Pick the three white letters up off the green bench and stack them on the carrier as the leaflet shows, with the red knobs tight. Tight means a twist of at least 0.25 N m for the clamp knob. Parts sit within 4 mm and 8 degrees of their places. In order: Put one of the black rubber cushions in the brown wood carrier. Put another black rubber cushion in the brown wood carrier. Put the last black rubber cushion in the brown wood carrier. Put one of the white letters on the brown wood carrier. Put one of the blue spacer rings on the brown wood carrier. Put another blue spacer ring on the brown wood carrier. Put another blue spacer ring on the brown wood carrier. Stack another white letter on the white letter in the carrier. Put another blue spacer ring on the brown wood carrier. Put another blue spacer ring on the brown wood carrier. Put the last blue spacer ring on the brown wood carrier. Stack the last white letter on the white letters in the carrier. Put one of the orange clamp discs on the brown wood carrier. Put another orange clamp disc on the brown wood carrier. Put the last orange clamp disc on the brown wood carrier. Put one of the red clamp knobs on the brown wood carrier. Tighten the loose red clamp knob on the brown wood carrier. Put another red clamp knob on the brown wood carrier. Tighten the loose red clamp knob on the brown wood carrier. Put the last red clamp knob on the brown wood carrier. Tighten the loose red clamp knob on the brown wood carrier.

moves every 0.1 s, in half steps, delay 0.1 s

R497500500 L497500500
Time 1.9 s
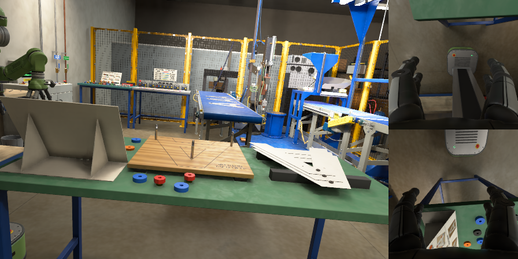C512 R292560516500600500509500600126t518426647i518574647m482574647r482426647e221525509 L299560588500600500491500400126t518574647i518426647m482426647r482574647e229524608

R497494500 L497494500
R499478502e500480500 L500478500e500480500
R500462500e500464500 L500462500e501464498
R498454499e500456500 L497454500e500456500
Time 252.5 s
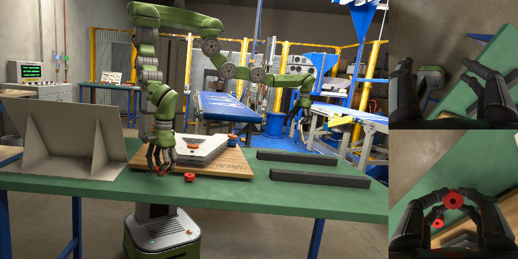C512 R477581467500600499420500560015t519485645i518516646m482516645r482483646e452512542 L668559641500600500548500412091t519523646i518416643m482416642r482523646e590494643

R533430567503448500500
R538436577502446501500
R541448584502446501500
R541458586503446500500
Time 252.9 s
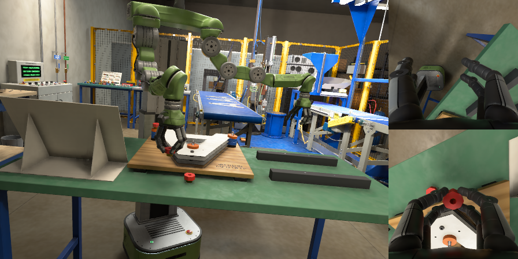C512 R483567479500600499405501531016t519484645i518516646m482516645r482483646e452512551 L668559642500600499548500412091t519523646i518416643m482416642r482523646e590494643

R543468591504444501500
R543474593504444501500
R545482595503446500500
R545488595502446501500
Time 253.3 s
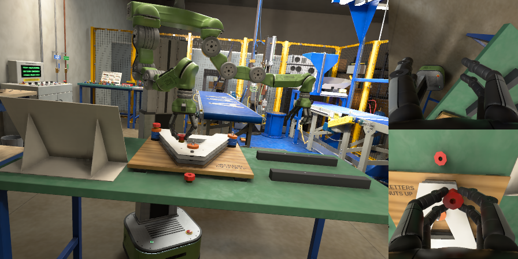C512 R493560499500600499400500491016t519484645i518516646m482516645r482483646e453511564 L668559642500600500548500412091t519523646i518416643m482416642r482523646e590494643

R540496588502452501500
R536502577503460500500i501485494m501486495r501517493
R524510553503474500500
R512514530503486500500
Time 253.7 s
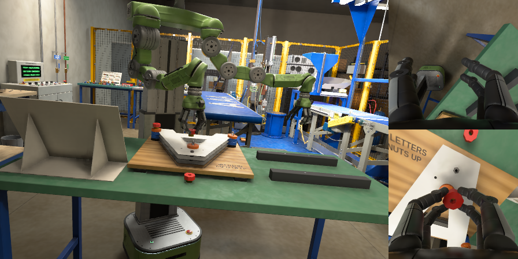C512 R503559519500600499411500455016t519484645i518516646m482516645r482483646e452512576 L668559642500600499548500412091t519523646i518416643m482416642r482523646e590494643

R503510512
Ri501484493m501486494r501517492
Ri501484493m501486494r501517492
Ri501484493m501486494r501517493
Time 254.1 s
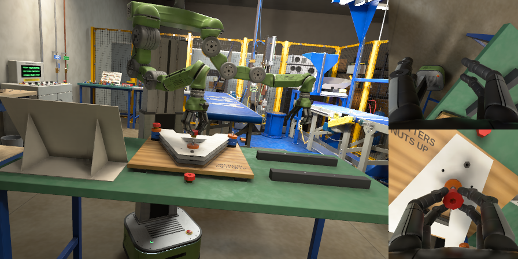C512 R504561521500600500412500452016t519484645i518516646m482516645r482483645e452512576 L668559641500600500548500412091t519523646i518416643m482416642r482523646e590494643

Ri501484493m501486494r501516493
Ri501484493m501486494r501516493
R497508500i501484493m501486494r501516493
R497520500i501484493m501486495r501516493
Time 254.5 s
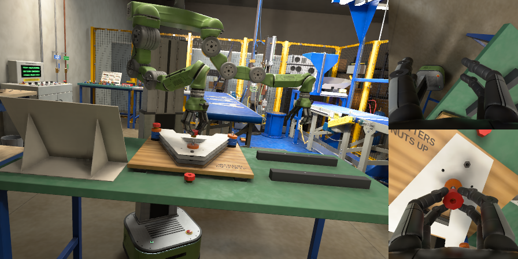C512 R504560521500600500412500452016t519484645i518516645m482517645r482483645e452512576 L668559642500600499548500412091t519523646i518416643m482416642r482523646e590494643

R497528500i501484493m501486495r501516493
R497530500i501484493m501486495r501516493
R497524500498520499500i501484493m501486495r501516493
R497512500498552499500i502484493m502486495r502516493
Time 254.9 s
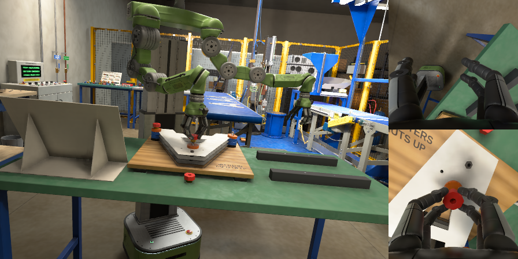C512 R504566521500600501412500452016t519484645i518516645m482517645r482483645e451515576 L668559641500600500548500412091t519523646i518416643m482416642r482523646e590494643

R499502502500576500500i502484493m502486495r502516493
R499500502500584500500i502484493m502485494r502516493e502506497
R499500502500586500500i502484493m502486494r502516493
R497500500500586500500i502484493m502485494r502516493
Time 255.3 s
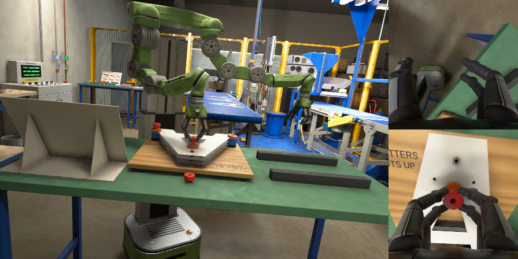C512 R504568521500600500400500507016t519484645i518516645m482517645r482484645e451518576 L668559641500600499548500412091t519523646i518416643m482416642r482523646e590494643

R497500500500586500500i502484493m502486495r502516493
R497500500500584500500i502484493m502486495r502516493
R499500502500566500500i502484493m502486495r502516493
R497500500500532500500i502484493m502485495r502516493
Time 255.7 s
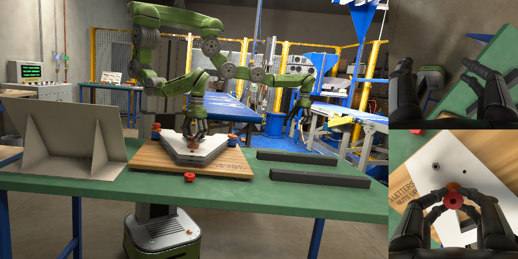C512 R504568521500600500419500559016t519484645i518516645m482517645r482484645e452520576 L668559642500600499548500412091t519523646i518416643m482416642r482523646e590494643

Ri502484493m502486495r502516493
Ri502484493m502486495r502516493
Ri502484494m502485495r502516494
Ri502484494m502485495r502516494
Rt499505498i501491497m501492498r501509497
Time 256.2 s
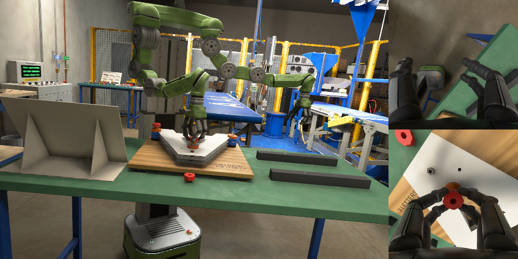C512 R504568521500600500428500570017t519484645i518517646m482517645r482483646e452521576 L668559642500600499548500412091t519523646i518416643m482416642r482523646e590494643

Rt500501500i500499500m500499500r500501500
Rt500499500i500501500m500501500r500499500
Rt500498500i500501500m500501500r500499500
Rt500498500i500502500m500502500r500498500
Rt500497500i500502500m500502500r500497500
Rt500491500i500509500m500509500r500491500
Rt499489500i500512500m500512500r500488500
Rt499492501m500510501r500491501
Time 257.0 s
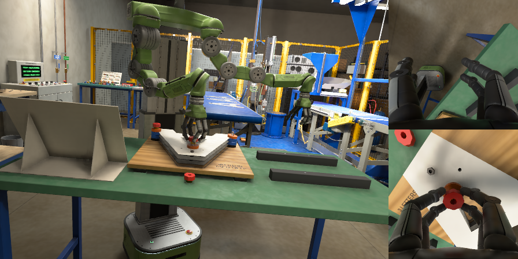C512 R504568521500600500428500570030t519477646i518523646m482524646r482477646e452521576 L668559641500600500548500412091t519523646i518416643m482416642r482523646e590494643

Ri500505501m500504501r500496501
R502498497t500499501
R515496484i500499500
R533496493i500499500
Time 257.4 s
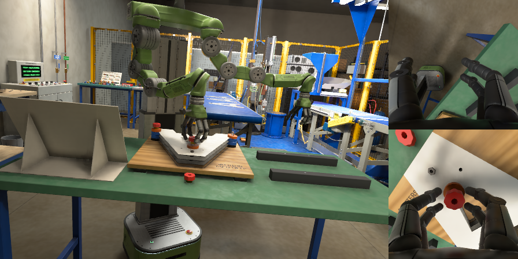C512 R505568520500600500428500570044t518471647i518531647m482530647r482470647e452521575 L668559642500600499548500412091t519523646i518416643m482416642r482523646e590494643

R555498531
R547498563
R499498571i500486499
R452500541i500491499
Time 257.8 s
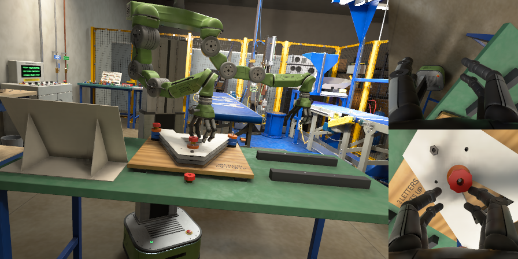C512 R513568527500600500428500570046t518471647i518533647m482530647r482470647e456521575 L668559641500600500548500412091t519523646i518416643m482416642r482523646e590494643

R426500484i500498500
R418500439
R410504420
R437502424t501512498i500501500
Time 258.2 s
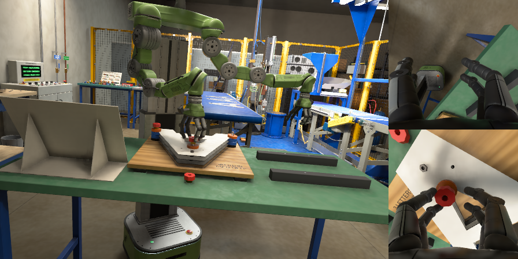C512 R500567523501600500428500569047t518465647i518529647m482530647r482465647e449522579 L668560642500600499548500413091t519523646i518416643m482416642r482523646e590494643

R489504430t500502499i500493499m500494499r500515498
R542500464i500501500m500499500r500505499
R571498521m500501500r500501500
R578498562
